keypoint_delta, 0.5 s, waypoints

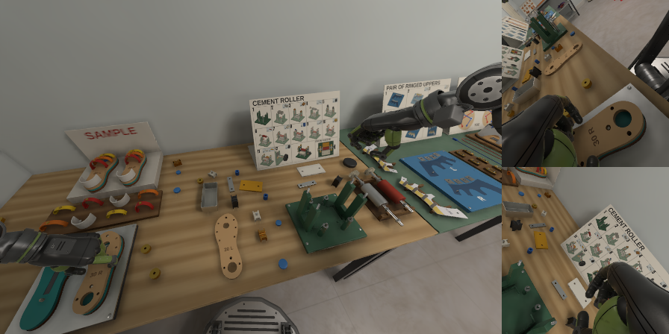R 307 289 350, 1 100 0, -64 1 77, 10, tips 17 29 106, 17 65 108, 7 44 74, -10 40 66, -21 39 60. L -404 501 129, -3 100 -3, -98 -3 -22, 33, tips 16 -15 112, 15 -81 112, 6 -46 63, -10 -43 56, -22 -42 51. Base. Head 1 44. Camera 542, 0 70 72, 100 0 0

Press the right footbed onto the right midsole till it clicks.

R500500500503500496497500503t500500500i500500500m500500500r500500500l500500500 L499487501515501504486500499t501492495i502512496m500502511r500503510l501503509 B500500500
